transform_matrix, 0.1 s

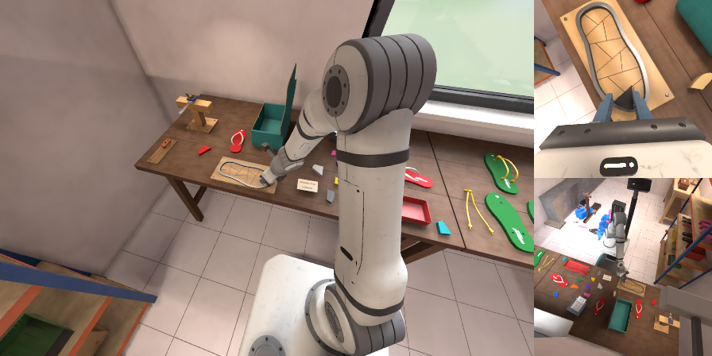R 452 312 52, 19 43 -88, 92 -40 0, 36. Base. Camera -5 171 685, 58 17 -80, 28 -96 0
matrix: 0.355 0.915 0.190 0.452 0.808 -0.403 0.430 0.312 0.470 0.001 -0.883 0.052; gripper: 0.036
base: 0.000 0.000 0.000

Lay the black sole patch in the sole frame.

matrix: 0.354 0.916 0.190 0.452 0.808 -0.402 0.430 0.312 0.470 0.001 -0.883 0.045; gripper: 0.033
